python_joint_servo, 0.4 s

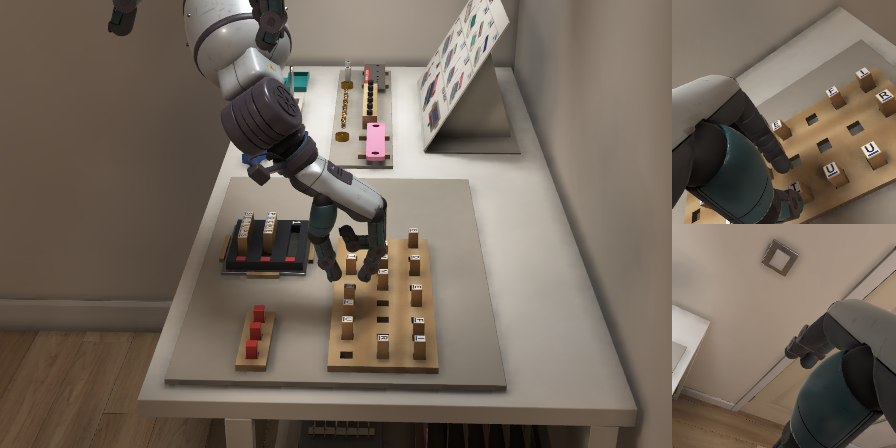R joints 99 50 -64 114 -114 94 -123, 670 -182 522, 0 0 -100, 100 0 0, 119, tips 21 -14 152, 30 130 154, 6 130 155. L joints 98 38 -119 97 39 -57 97, 746 168 77, 0 1 -100, -98 -20 -1, 9, tips 21 -37 153, 23 -79 155, 9 -54 93. Torso joints 551. Camera 984 -1036 768, -19 87 -45, 98 21 -1
right.servo_j([1.730, 0.873, -1.123, 1.985, -1.992, 1.645, -2.142])
right.gripper.move(0.119)
right.move_thumb(0.021, -0.014, 0.152)
right.move_index(0.030, 0.130, 0.154)
right.move_middle(0.006, 0.130, 0.155)
left.servo_j([1.705, 0.658, -2.072, 1.690, 0.682, -0.999, 1.689])
left.gripper.move(0.009)
left.move_thumb(0.021, -0.037, 0.153)
left.move_index(0.023, -0.079, 0.155)
left.move_middle(0.009, -0.054, 0.093)
torso.move(0.551)

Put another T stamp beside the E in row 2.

right.servo_j([1.729, 0.872, -1.124, 1.984, -1.992, 1.645, -2.142])
left.servo_j([1.689, 0.657, -2.072, 1.682, 0.665, -0.992, 1.697])
left.move_thumb(0.021, -0.036, 0.153)
left.move_middle(0.009, -0.054, 0.092)
